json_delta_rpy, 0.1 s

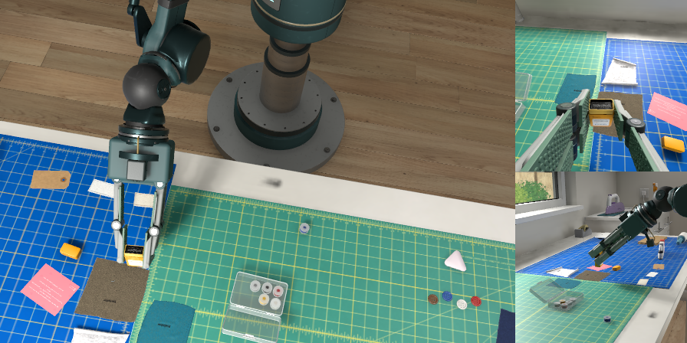R 857 536 104, 49 59 -65, 76 -65 0, 37. Camera 973 943 1082, -36 -37 -86, -80 59 8

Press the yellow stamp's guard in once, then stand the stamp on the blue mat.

{"arm": {"position": {"x": 18.1, "y": 1.1, "z": -5.0}, "rotation": {"roll": -0.2, "pitch": 0.1, "yaw": -0.2}, "grip": 0.17}}
